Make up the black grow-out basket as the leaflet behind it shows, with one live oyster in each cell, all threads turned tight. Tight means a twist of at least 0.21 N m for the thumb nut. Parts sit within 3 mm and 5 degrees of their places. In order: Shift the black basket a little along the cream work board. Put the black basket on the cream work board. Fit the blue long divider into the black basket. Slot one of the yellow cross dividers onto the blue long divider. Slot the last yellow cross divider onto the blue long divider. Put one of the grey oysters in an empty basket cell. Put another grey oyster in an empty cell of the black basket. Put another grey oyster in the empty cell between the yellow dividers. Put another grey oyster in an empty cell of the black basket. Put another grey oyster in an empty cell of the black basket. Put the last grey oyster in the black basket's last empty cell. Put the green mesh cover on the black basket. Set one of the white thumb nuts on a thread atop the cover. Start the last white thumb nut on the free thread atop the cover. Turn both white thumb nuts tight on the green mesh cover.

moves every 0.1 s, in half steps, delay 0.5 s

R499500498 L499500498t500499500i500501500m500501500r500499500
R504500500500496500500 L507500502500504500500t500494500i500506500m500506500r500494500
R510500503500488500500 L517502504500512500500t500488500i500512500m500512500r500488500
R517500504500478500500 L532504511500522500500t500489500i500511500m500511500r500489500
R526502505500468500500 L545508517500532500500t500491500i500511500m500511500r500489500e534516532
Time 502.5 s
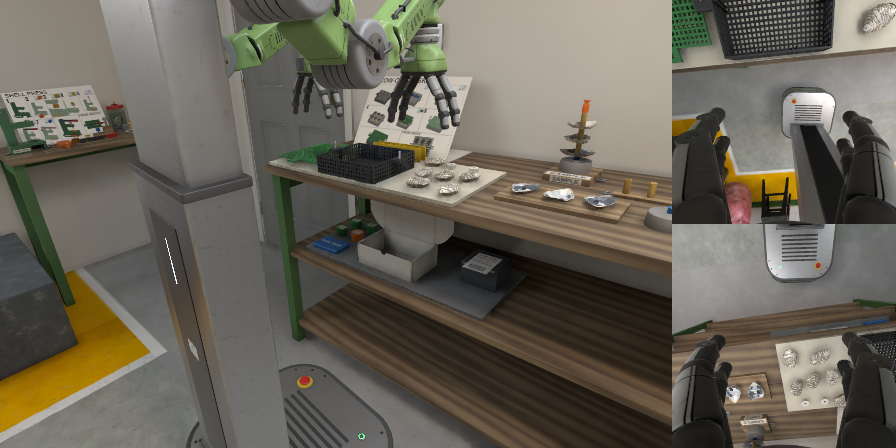C524 R542540478500600500437500578126t518426647i518574647m482574647r482426647e502505419 L482540533500600500563500423126t518574647i518426647m482426647r482574647e429503484

R535502508500460500500e507496508 L559510520500540500500t500494500i500511500m500511500r500489500e546522540
R543502511500452500500e522500524 L572512523500548500500t500495500i500511500m500511500r500489500e529512525
R546502512500448500500 L579510525501552497500t500495500i500511500m500511500r500489500
R547504510502446499500 L581510526499554498500t500493500i500511500m500511500r500489500
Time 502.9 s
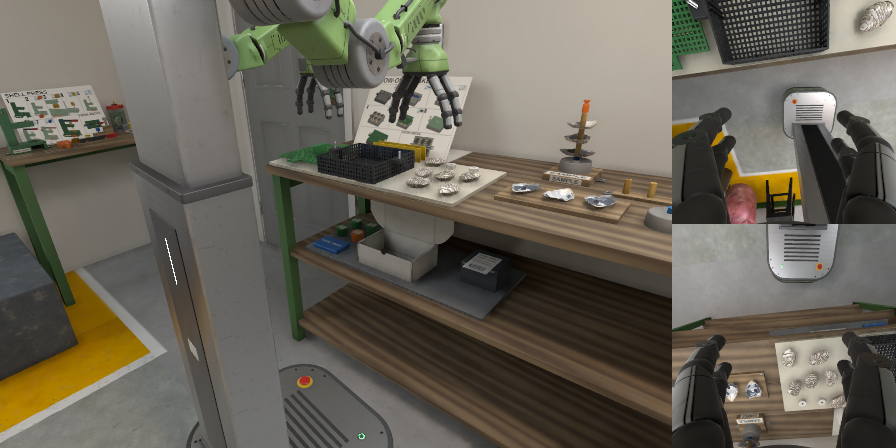C524 R543540478500600500432500574126t518426647i518574647m482574647r482426647e502505419 L485540534500600500559500419114t518565647i518435647m482435647r482565647e430503485

R547504510502446499500 L579512527500554500500t500492500i500511500m500511500r500489500
R545502510499446498500e527498524 L579512525501554497500t500492500i500511500m500511500r500489500e537506524
R545502510499446498500 L579512525501556497500t500492500i500512500m500512500r500488500
R544502508502446499500 L579512527501556497500t500491500i500512500m500512500r500488500
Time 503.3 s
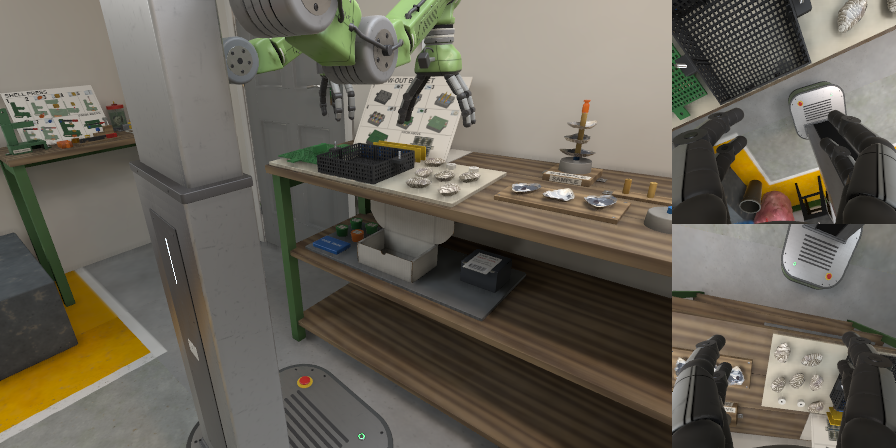C524 R551540481500600500413500549126t518426647i518574647m482574647r482426647e506504423 L498543538500600500531500405092t518556647i518448647m482448647r482552647e439505493

R545502510502446499500 L581512526501554497500t500491500i500512500m500512500r500488500
R545502510501446497500 L579514527501554497500t500489500i500513500m500513500r500487500
R545502510501448497500 L579514525501554497500t500488500i500513500m500513500r500487500
R542502509500448500500 L574512525501552497500t500487500i500513500m500513500r500487500
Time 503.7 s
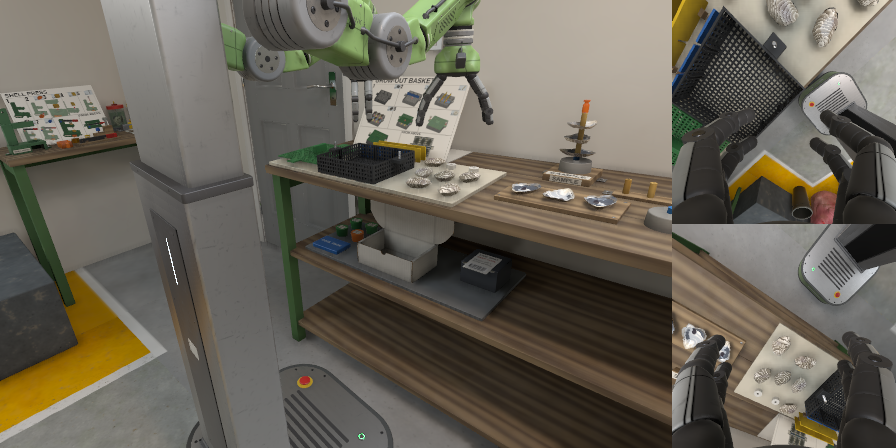C524 R562541483500600499401500511126t518426647i518574647m482574647r482426647e512503429 L515546544500600500491500400069t518547647i518461647m482461647r482539647e453505502

R538500509500454500500 L564510522501546497500t500487500i500506500m500506500r500494500
R530500505502462499500 L555508519501540497500t500487499i500505499m500505499r500495499
R521500505502472499500 L541506512501530497500t500498499i500504499m500504499r500496499
R514498503501482497500 L524504508501520497500t500492497i500516494m500516494r500484494
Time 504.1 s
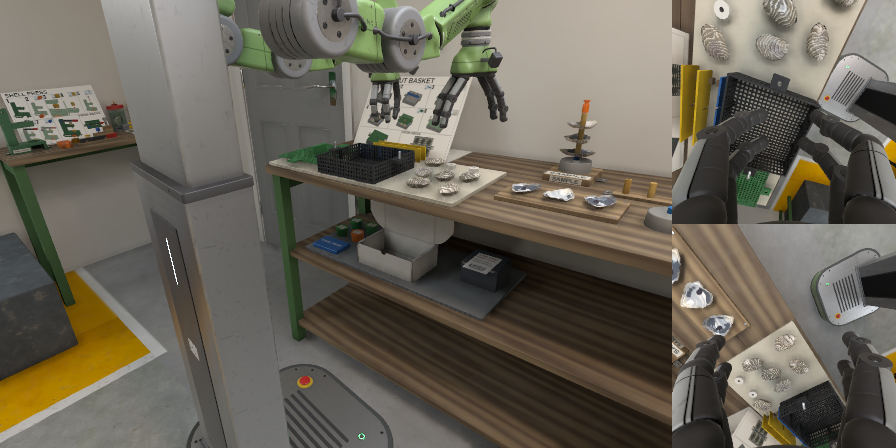C524 R570542485500600500403500475126t518426647i518574647m482574647r482426647e518500433 L531548549499600500457499410046t518536647i518474647m482474647r482526647e468505510

R506498500501490497500 L512502504t500497500i500501500m500501500r500499500
L503500503500504500500
Lt500498501
R498498501500500500500 Lt500493497i500510495m500511495r500489495
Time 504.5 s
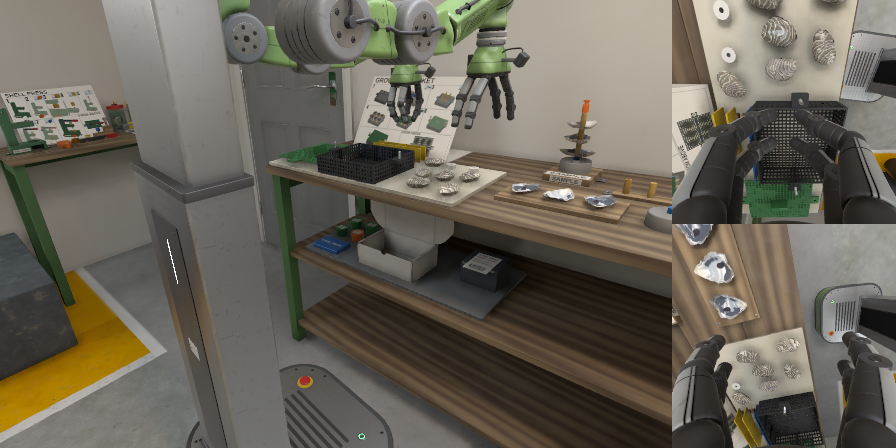C524 R580543488499600500418499442126t518426647i518574647m482574647r482426647e524498437 L547551555499600500427499432017t518518647i518485647m482485647r482515647e480504516

R500500500 Lt500484492i500524487m500524487r500476487
Lt500501501i500497501m500497501r500503501
hold
Lm500492503r500508503
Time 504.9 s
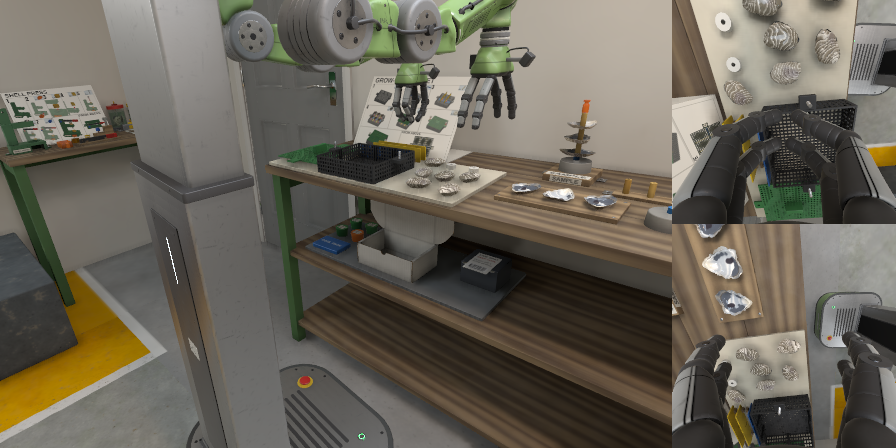C524 R581543488500600500422500437126t518426647i518574647m482574647r482426647e525497438 L550552556500600500422499437009t518515646i518490646m482490646r482510646e484503518

R497498497 L497498497m500496501r500504501
R494496496 L495496498
hold
hold
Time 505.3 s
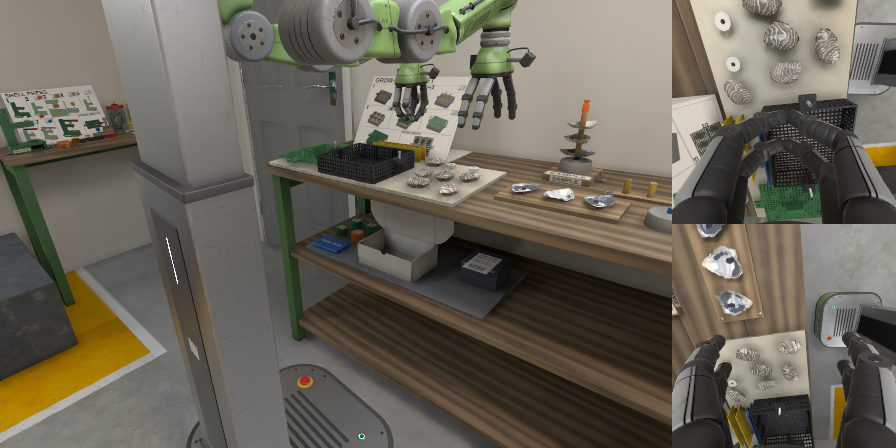C524 R582543488500600500423500437126t518426647i518574647m482574647r482426647e525497438 L550552556499600500422499437000t518510645i518494644m482492644r482507644e484503518

hold
B501501501
B508508509
B518520522
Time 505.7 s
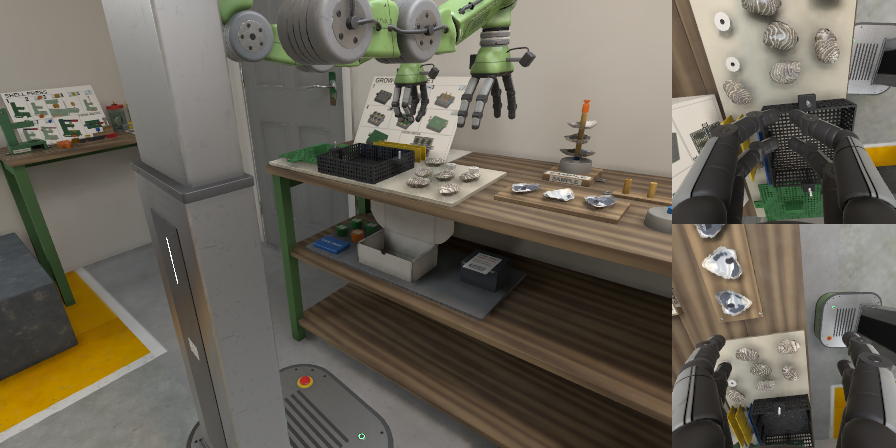C524 R581543488500600500422500437126t518426647i518574647m482574647r482426647e525497437 L549551556500600500422499437010t518513646i518487646m482487646r482513646e483503518

L498502505499500498500 B527530533
B530533536
B527530532
B518520522
hold
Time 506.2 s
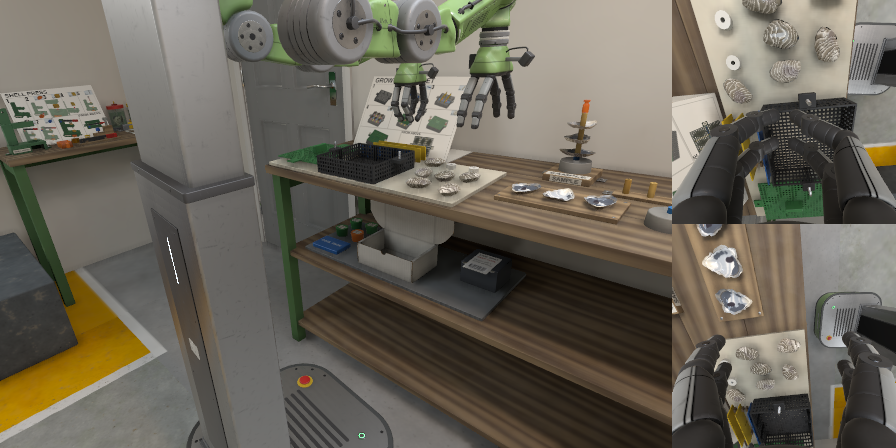C524 R581543489500600501423500436126t518426647i518574647m482574647r482426647e525497440 L548551557499600500423500436010t518513646i518487646m482487646r482513646e483503520

R499492471
hold
hold
hold
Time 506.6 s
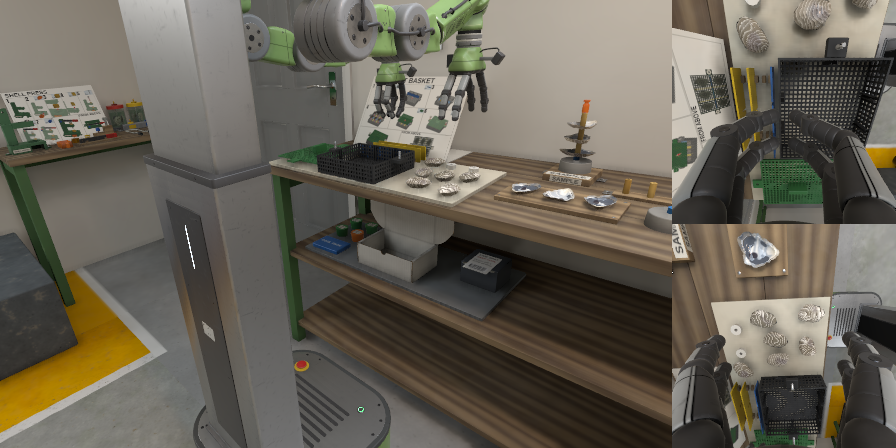C524 R576543522500600500430499429126t518426647i518574647m482574647r482426647e525497464 L537552586500600499429499429010t518513646i518487646m482487646r482513646e475503540

hold
hold
hold
hold
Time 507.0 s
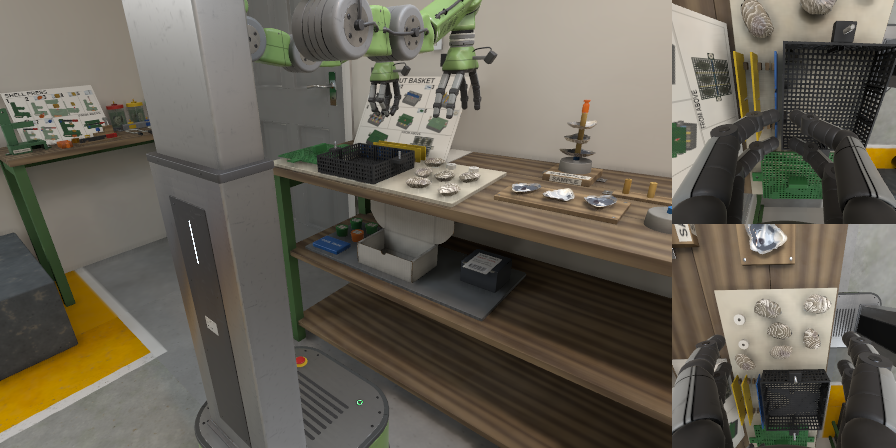C524 R575542522500600501431500428126t518426647i518574647m482574647r482426647e524497466 L535550586500600500430501428010t518513646i518487646m482487646r482513646e474503541

hold
E499500
E486498
E460494
